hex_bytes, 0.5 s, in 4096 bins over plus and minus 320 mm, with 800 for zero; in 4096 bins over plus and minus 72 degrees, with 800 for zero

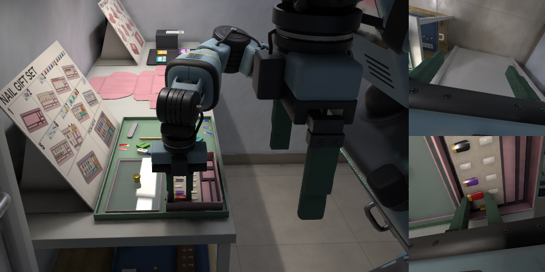R -45 507 692, 0 100 0, 100 0 6, 26. L 91 203 326, 0 100 0, 5 0 -100, 110. Base. Camera 536, 1 46 89, 100 -2 0

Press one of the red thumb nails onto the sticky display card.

8067F0805800800800BBC800800800800800800000800800800
